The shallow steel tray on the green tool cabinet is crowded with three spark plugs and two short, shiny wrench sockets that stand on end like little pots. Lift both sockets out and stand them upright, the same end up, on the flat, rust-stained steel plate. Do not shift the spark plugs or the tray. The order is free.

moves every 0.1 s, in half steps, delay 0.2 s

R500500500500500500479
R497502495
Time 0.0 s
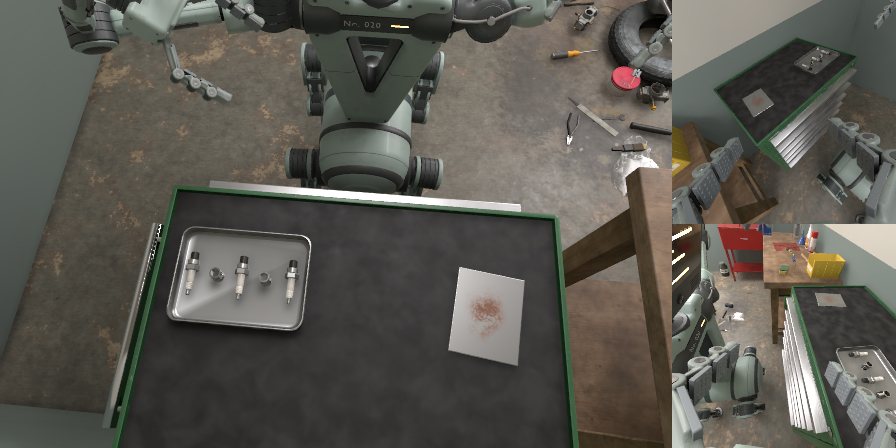C569 R469635362578560480467512406116e386667411 L587621358450563441423499564116e659646432

R492504487502502502460
R485510469501504506460
R478516450502504511460
R469522432504506515460
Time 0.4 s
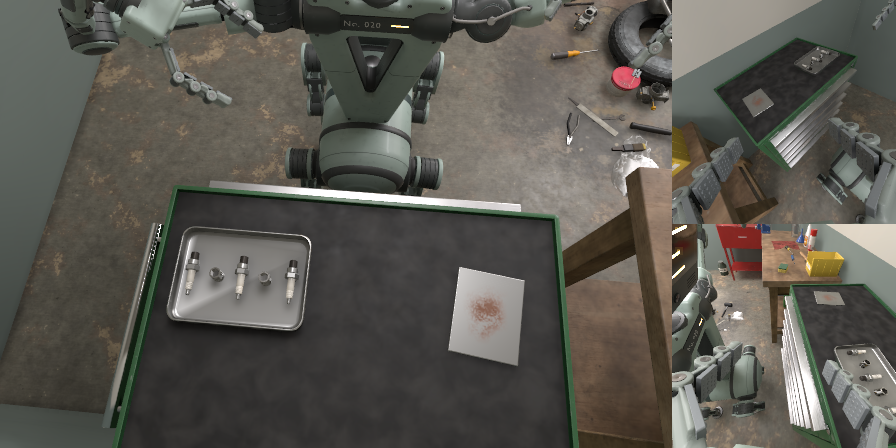C569 R467636359576561479465511407100e387667409 L587621358450563441423499564116e659646432

R463526419503508517460
R458528414503510517461
R456530410503510519500
R456530410503510519500
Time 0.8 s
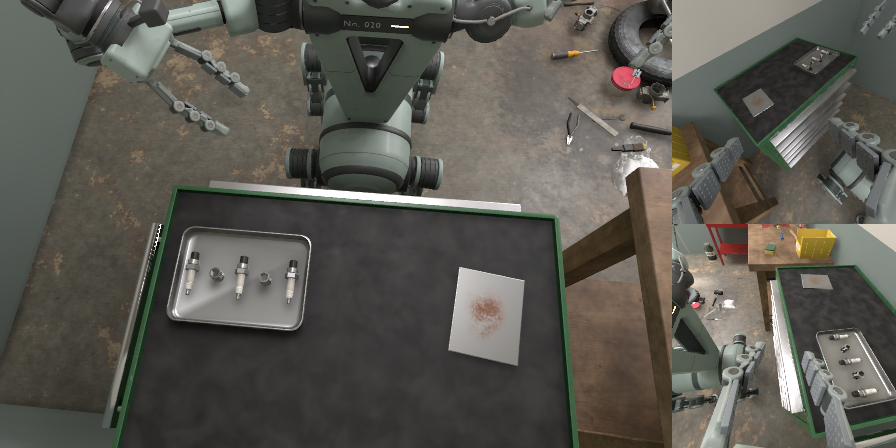C569 R459641342567570477459510409042e390665400 L587621358450563441423499564116e659646432

R458528410503512519500
R458530410503512521500e527478458
R459532408503510521500e529478460
R462536411503510519500
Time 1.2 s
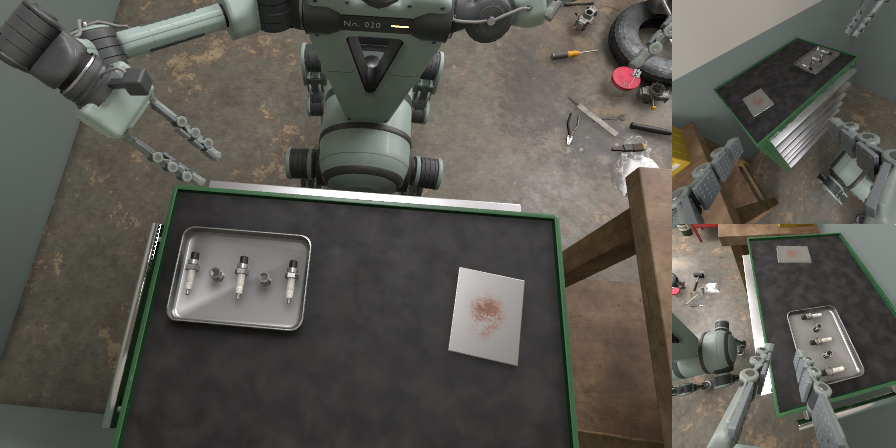C569 R450648322555580476452507413032e396662390 L587621358450563441423499564116e659646432

R469542418503510519500
R481546432501510516500
R492544448500508512500
R500536465500506510500
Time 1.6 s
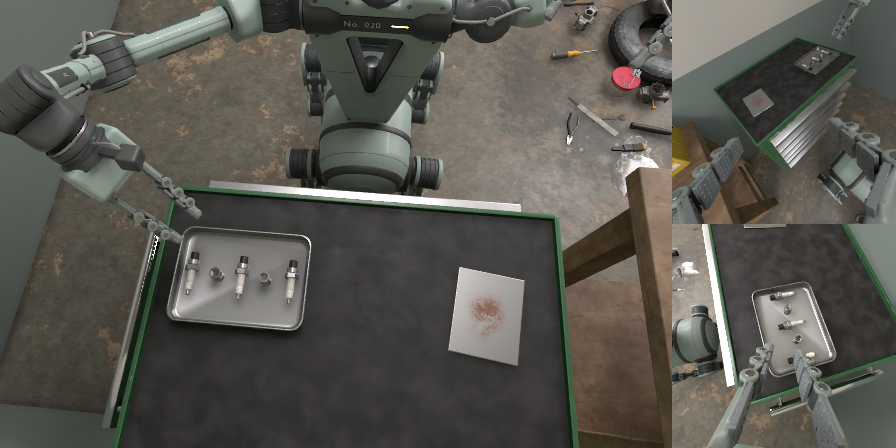C569 R444657305543587475446503416032e402660382 L587621358450563441423499564116e659646432

R503526482
R505514495499502504500
hold
hold
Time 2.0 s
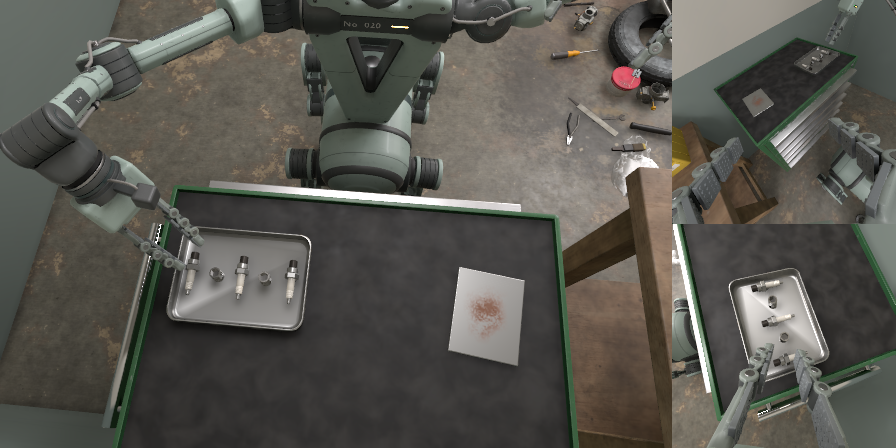C569 R444663300538589475443501418032e404661380 L587621358450563441423499564116e659646432

hold
hold
R507510495
R516524490
R523542486
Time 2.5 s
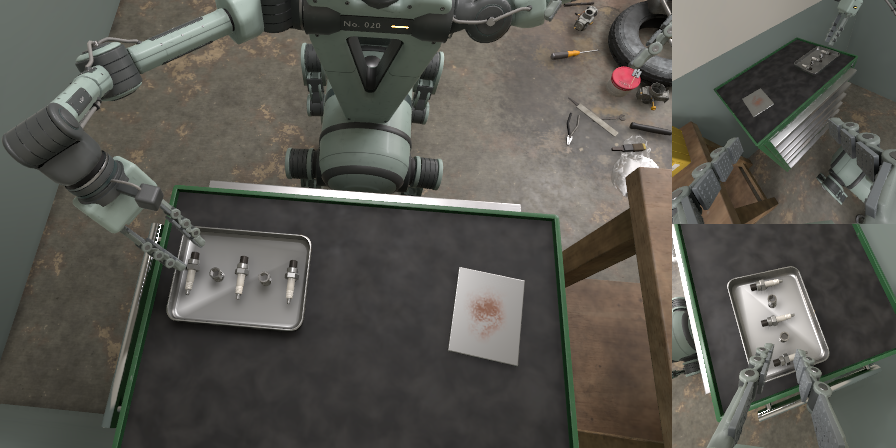C569 R444664300537589474443500418032e404661380 L587621358450563441423499564116e659646432

R527552484
R525548486
R518540489
R512528492
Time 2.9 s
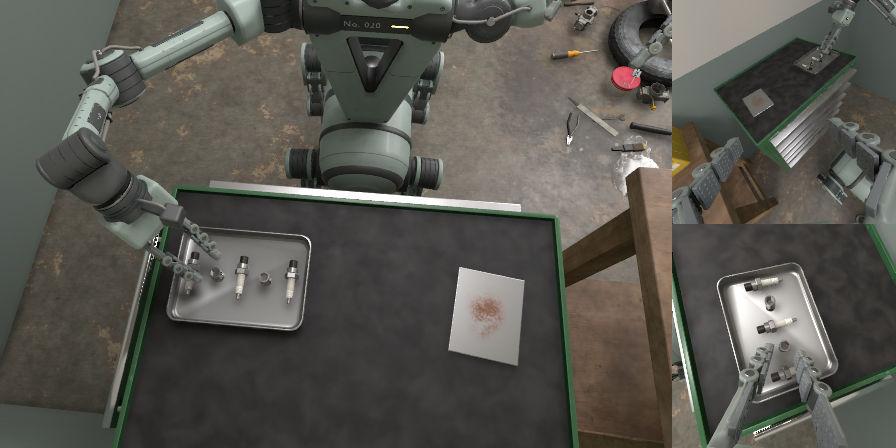C569 R450674297537589475443500418032e404666379 L587621358450563441423499564116e659646432

R507516495
R502508498
R500502500
hold
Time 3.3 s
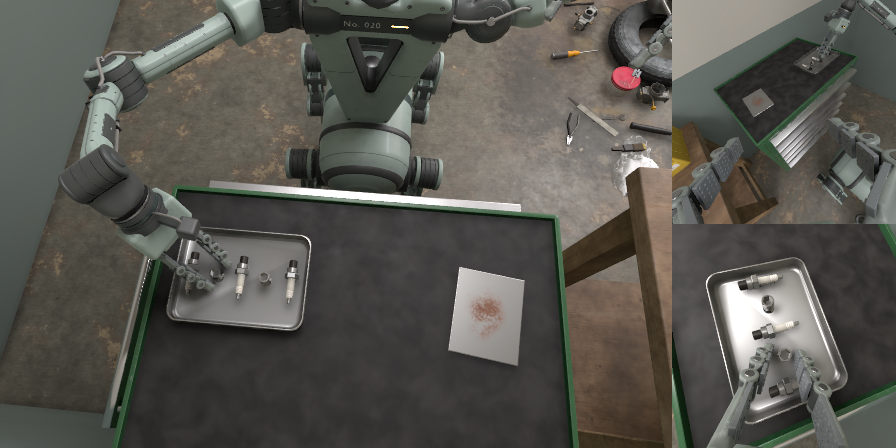C569 R452678295537589474443500418032e404668379 L587621358450563441423499564116e659646432

R500498500500500500483
hold
hold
hold
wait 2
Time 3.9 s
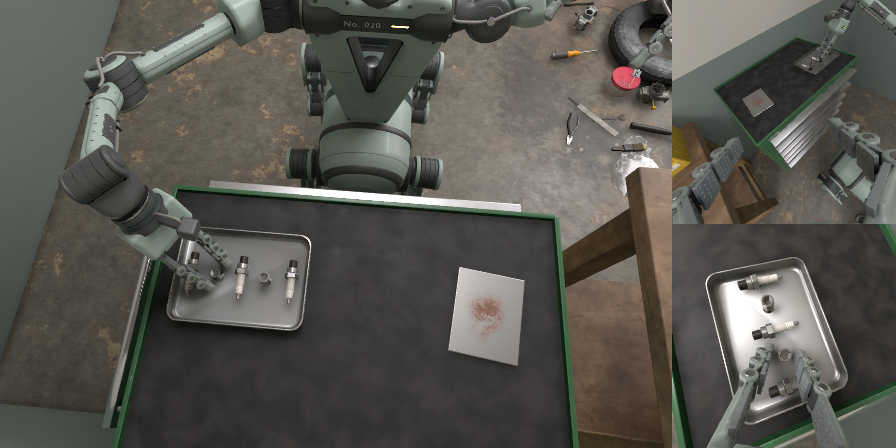C569 R451678295537589474443500418031e404668379 L587621358450563441423499564116e659646432

hold
R500500500500500500497
hold
hold
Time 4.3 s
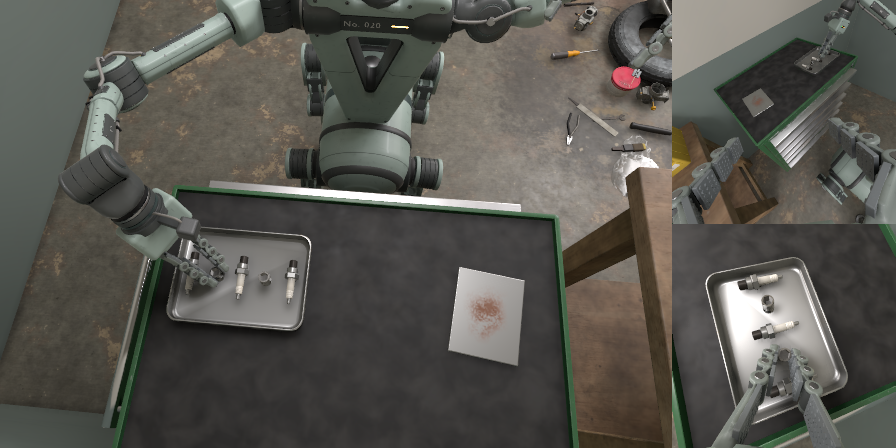C569 R451678295537589474443500418017e404668379 L587621358450563441423499564116e659646432

R500498500500500500492
R498490502500500500492
R495480503500500500492
R493464505
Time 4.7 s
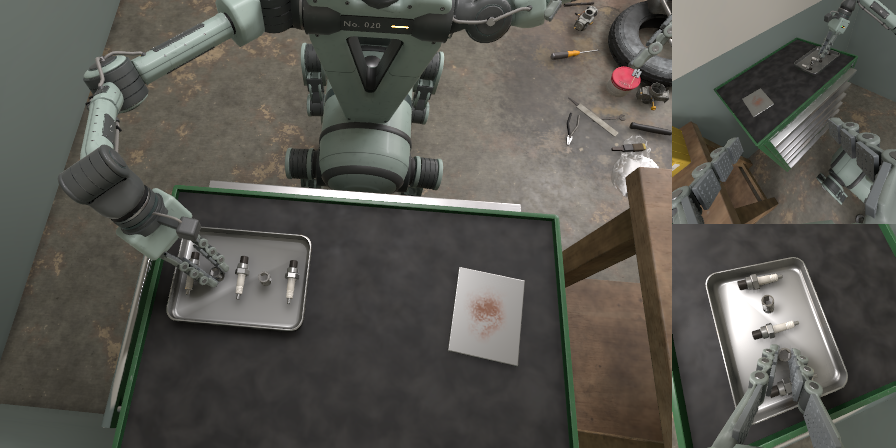C569 R451677295537589475443500418016e404668379 L587621358450563441423499564116e659646432

R491452507
R493456505
R495472503
R498488502
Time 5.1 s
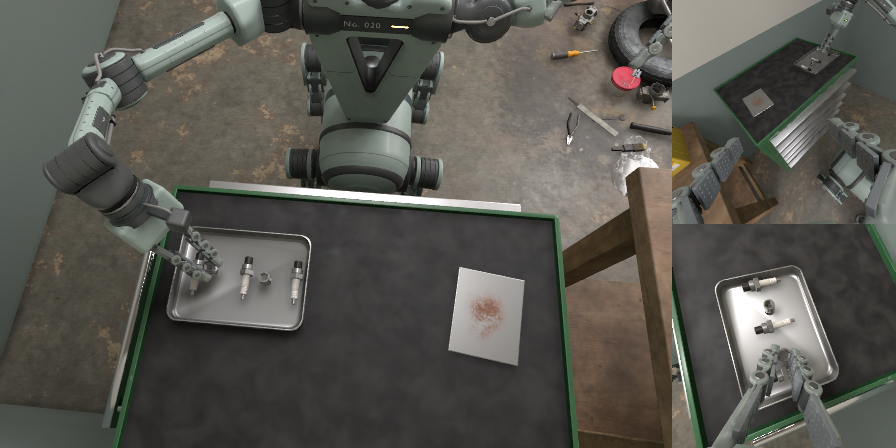C569 R450669296537589475443500418016e405663378 L587621358450563441423499564116e659646432

hold
hold
hold
R509498497
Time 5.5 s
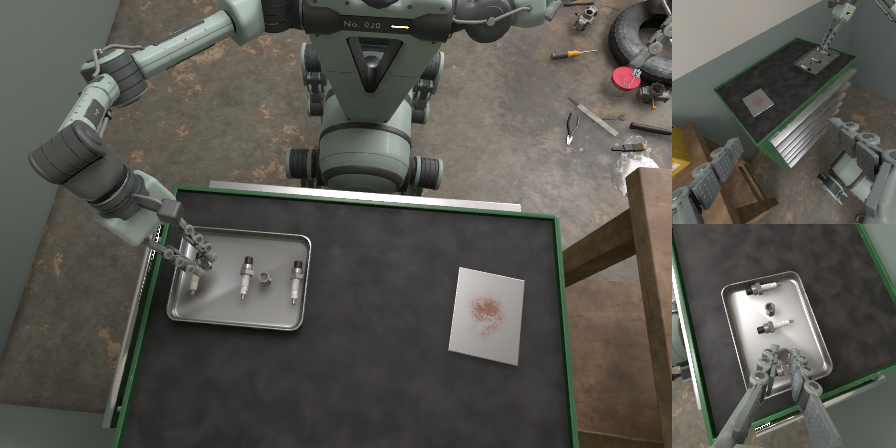C569 R449667297537589475443500418016e405662378 L587621358450563441423499564116e659646432

R523494496500504500500
R544490491500506500500
R565486487500508500500
R584482484500510500500
